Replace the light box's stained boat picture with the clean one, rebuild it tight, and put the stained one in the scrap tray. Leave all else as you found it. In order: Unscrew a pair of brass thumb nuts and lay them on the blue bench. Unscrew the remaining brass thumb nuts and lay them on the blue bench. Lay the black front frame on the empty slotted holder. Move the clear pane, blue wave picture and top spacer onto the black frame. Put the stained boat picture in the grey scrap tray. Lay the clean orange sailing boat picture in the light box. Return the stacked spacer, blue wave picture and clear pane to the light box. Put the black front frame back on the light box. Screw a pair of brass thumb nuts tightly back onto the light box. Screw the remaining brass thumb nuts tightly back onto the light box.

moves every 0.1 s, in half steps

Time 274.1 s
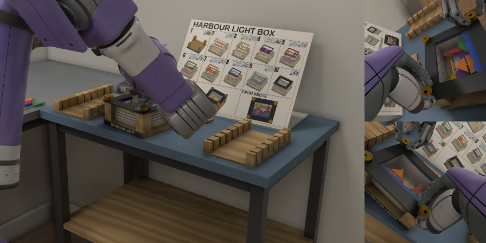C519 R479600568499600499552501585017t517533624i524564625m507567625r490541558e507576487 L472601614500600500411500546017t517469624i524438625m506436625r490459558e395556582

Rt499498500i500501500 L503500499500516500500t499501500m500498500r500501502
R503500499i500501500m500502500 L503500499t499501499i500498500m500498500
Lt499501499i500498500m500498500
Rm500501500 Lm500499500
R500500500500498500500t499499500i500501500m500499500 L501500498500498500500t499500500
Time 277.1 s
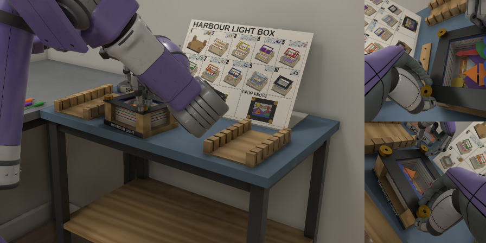C519 R479601567501600499508501600023t516530624i523567625m507569625r490540560e515571482 L472601614499600501400499500021t516471624i524436625m506434624r490460561e387563578

R500498500501382503500t500501500i500499500 L501498498499384497500t500500499i500499500m500499500
R500498500501382503500t499499501i501501501m500499500r500500505 L501500498499384497500t499500500m500499501r500500505
R502498501500384504500t499502501i501497501m500495500r500500506 L503500499501386498500t499497501i500503501m500503501
R501496503500382504500i500496500m500499500 L502500501500382500500t499498501
R499496502502408505500t500503500i500494500 L502500501500408500500t500497500i500504500m500505500
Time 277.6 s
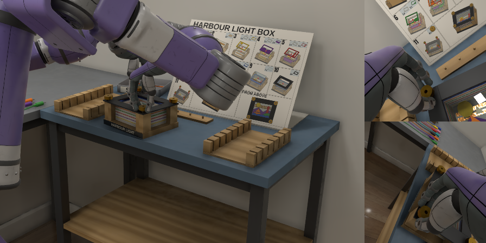C519 R479601567501600499417502556020t515531625i524565626m507567626r490540566e523559488 L472600614500600500450500414020t515471625i524436626m506435625r490460565e390573569

R499496502503450504500t500504499i500499499m500498499r500500499 L500500500500448500500i499501499m500500499
R500498500500510500500t500508497i499498499m500496498r500500497 L498500499499510502500t501493498i499502499m500502499r500499499
R499500502498570499500t500509497 L498502499499570502500t501489497i499504499m500504498r500500497
R497500501500606500500t500507498r500500497e503538438 L498500499501606503500t501490497i499504498m500505498
R497498501503614499500t501508498i500497499m499495499r500500497e483554446 L498500499502616501500t500490497i499506498m500506498r500500497
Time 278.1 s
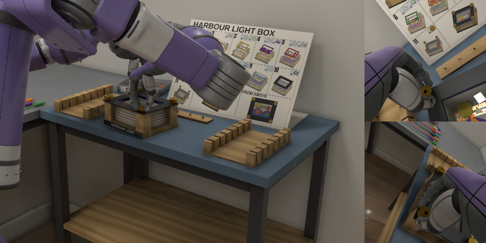C519 R479601567501600499431501572017t515532624i523563625m507566625r490540563e523561484 L472601614499600500433500426017t516468624i523438625m506436625r490460563e387572571

R500500500501618498500t501510497i500496499m499494499r500500497 L500500500500618500500t499491497r500500497
R502500501501618498500r500500497 L499500502498618499500
R502500501501618498500m500493498r500500497 L501500503498618499500i500505499r500500497
R504500502501616498500i499495499e432546534 L501500503500616500500
R504498500501606498500t500506498i499497499m500495498e435532545 L502500501500606500500t499493498i500503499m500503499
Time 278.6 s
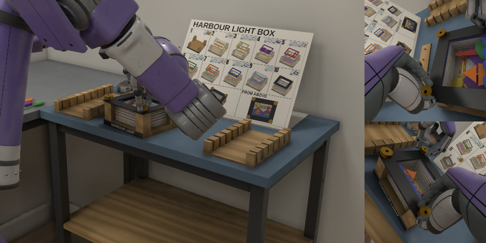C519 R479601568500600499529501596016t516533624i524563625m507566625r490540559e511575483 L472601614499600501402499522016t516469624i524439625m506437625r490460559e390560580

R503498499501568498500t500501500i500499500m500499500r500500501 L502498501498568499500t500498500i499500500m500501500r500500501
R503500499500516500500t499499500i500500499m500501500 L502498501498518499500t499500500i499499500m500499500r500500502
R503500499498452499500t499499500i500501500m499501500 L503500499500454500500t499501500i499499500m500498500
R503500499498404499500t499498500i500502500m499502500r500500501e573460460 L500500500500406500500t499501500i500498500m500497500
R501500498500386500500t499498500i500502500m500503500 L501500498499390497500t499502500i500497500m500497500e438560463
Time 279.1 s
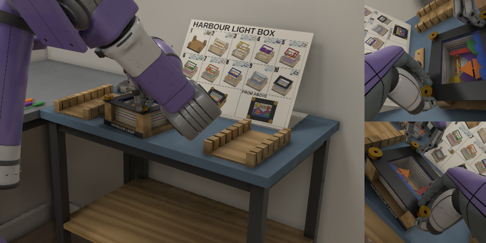C519 R479601567501600499524501597021t516531624i524566625m506567626r490540560e512574483 L472601614499600500401499516021t516471624i523436625m506435625r490460560e388560580

R501500498499384502500m500502500 L501500498499388497500t500501500i500498500m500499500
R502500501501380503500m500500499 L501500498499382497500e494556456
R502496501500382504500t500501500i500499500m500497499r500500506 L502498501501384498500t499498500i500502500m500502500r500500506
R504496502500382504500t500503500i500496500m500495500 L503500499500382500500t499496500i500504500m500504500
R503496504503386504500 L502500501500386500500t499496500m500504500
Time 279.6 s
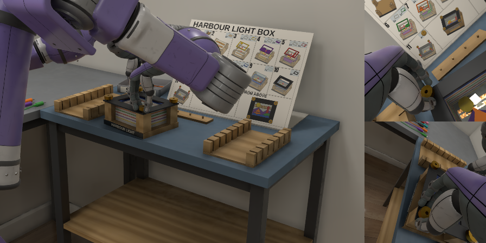C519 R479601567502600498427503568021t516531624i524565625m506567625r490540564e524560485 L472601614500600500437500423021t515471624i523436625m506435625r490460565e389574569

R500496504503418504500i500496500m500501500 L500500500500418500500t500498500i500501500m500499500r500500501
R499496502501460503500t500503499i499501500m500500499 L501500498500458500500t501494498i500501499m500501499r500500499
R499498502500524500500t499508498i499499500m500498499r500500498 L498502499499524502500t502490497i500503499m500504498r500500497
R499500502500580500500t499511497i499498499m500495499r500500497 L500502500501580503500t501493498i500502499m500503499
R497500501500610500500m500496499e497544437 L498500499501610503500t501495499r500500497
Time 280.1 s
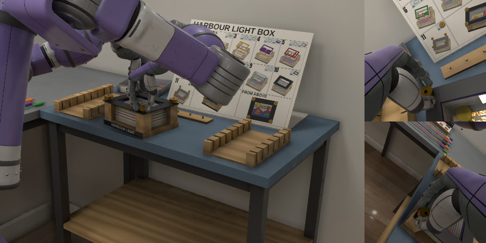C519 R479601567501600499420502560017t516532624i523563625m506566625r490540564e524559487 L472601614500600500446500416017t516469624i524438625m506436625r490460564e391575568

R499498502502616501500t501511497i500496499m500494498r500500497 L498500499499618502500t499494498r500500497
R501498503503616499500r500500497e465556472 L499502502498616499500t499493498i499503499m500503499r500500497
R501500503501618498500 L499500502498618499500t499492498i499504499r500500497
R502500501501618498500i499496499r500500497 L501500503500618500500m500504499r500500497
R502500501501620498500e431542540 L501502503500620500500t499491498i500504499
